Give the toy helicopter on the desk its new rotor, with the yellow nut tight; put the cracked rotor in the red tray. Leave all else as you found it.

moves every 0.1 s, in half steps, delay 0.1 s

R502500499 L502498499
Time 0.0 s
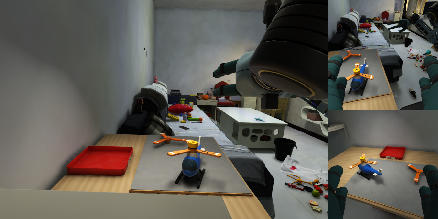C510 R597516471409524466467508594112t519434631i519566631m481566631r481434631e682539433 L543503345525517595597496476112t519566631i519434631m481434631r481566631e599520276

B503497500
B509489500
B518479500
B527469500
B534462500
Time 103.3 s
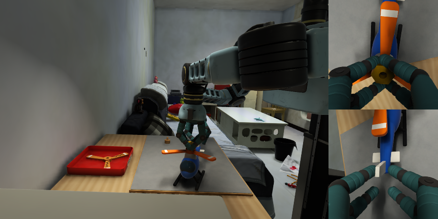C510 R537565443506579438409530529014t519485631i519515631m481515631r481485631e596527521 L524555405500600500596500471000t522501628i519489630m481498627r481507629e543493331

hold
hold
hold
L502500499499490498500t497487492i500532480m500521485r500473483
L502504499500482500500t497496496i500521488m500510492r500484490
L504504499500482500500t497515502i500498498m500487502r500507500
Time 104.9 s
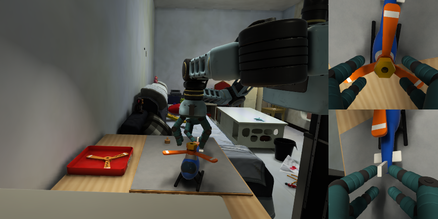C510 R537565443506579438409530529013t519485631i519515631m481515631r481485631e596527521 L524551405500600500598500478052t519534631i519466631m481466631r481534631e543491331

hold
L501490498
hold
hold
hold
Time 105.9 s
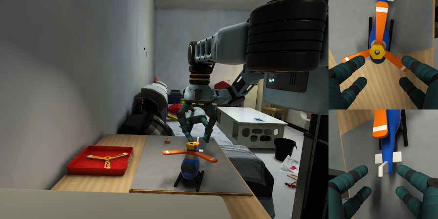C510 R537563443506579438409530529045t519469631i519529631m481529631r481471632e596527522 L528538399499600500598501478051t519534631i519466631m481466631r481533631e544487326

R519414515 L544428443
R541412538e529452535 L528454462
R561414559500498500500r500499500e564452533
R576420571e589470517
R578428573
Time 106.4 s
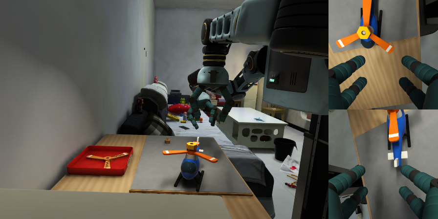C510 R543546450506579438409529529050t519467631i519533631m481533631r481467631e599520527 L534527391499600500598501478051t519534631i519466631m481466631r481533631e549481316

R569442563 L504498499
R553456551
R534472531
hold
hold
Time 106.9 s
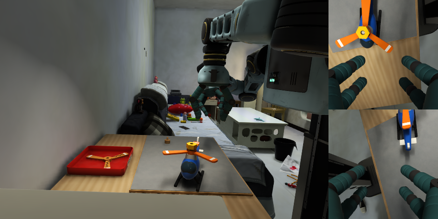C510 R554536461506579438409529528050t519467631i519533631m481533631r481467631e615521525 L535527391500600500598500478051t519534631i519466631m481466631r481533631e549481316

hold
hold
hold
R502500499
hold
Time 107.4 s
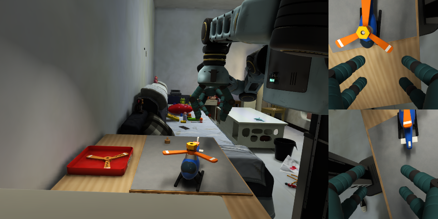C510 R554536461506579439409530528050t519467631i519533631m481533631r481467631e615521525 L535527391500600499598500478051t519534631i519466631m481466631r481533631e548481316

hold
hold
hold
hold
hold
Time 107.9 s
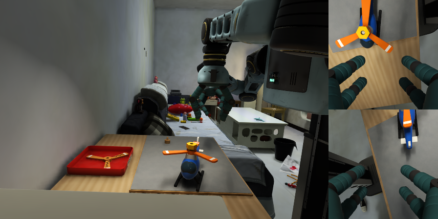C510 R554536461507579439409530528050t519467631i519533631m481533631r481467631e615521525 L535527391500600499598500478051t519534631i519466631m481466631r481533631e548481316

done
